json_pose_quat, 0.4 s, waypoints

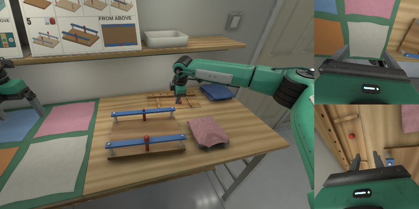R 724 -184 101, 23 0 -97, -97 -1 -23, 40. L 528 403 221, 0 0 -100, 1 -100 0, 110. Base. Head -7 38. Camera 141 -9 526, 78 -9 -61, -12 -99 0
{"right": {"position": [0.724, -0.184, 0.101], "rotation": [0.082, -0.705, 0.699, -0.082], "gripper": 0.040}, "left": {"position": [0.528, 0.403, 0.221], "rotation": [0.002, 1.000, 0.003, 0.001], "gripper": 0.110}, "base": [0.000, 0.000, 0.000], "head": [-0.118, 0.658]}

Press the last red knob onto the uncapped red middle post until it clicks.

{"right": {"position": [0.792, -0.230, 0.053], "rotation": [0.013, -0.710, 0.704, -0.013]}, "left": {"position": [0.529, 0.403, 0.220]}}
